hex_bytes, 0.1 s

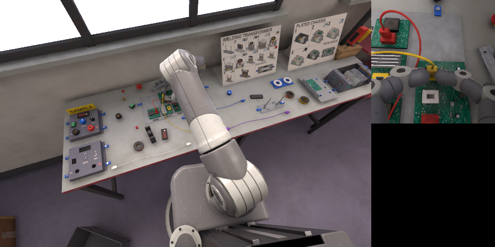R -133 804 666, -70 68 -20, -29 -3 96, 7, tips 0 -17 159, 30 94 176, 0 13 161, -30 94 176. Base. Camera 852, 0 87 50, 100 0 0

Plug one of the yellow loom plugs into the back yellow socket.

7F77FE80D800800800FFF8007D98208007ED80580084083A8007EC805800800800
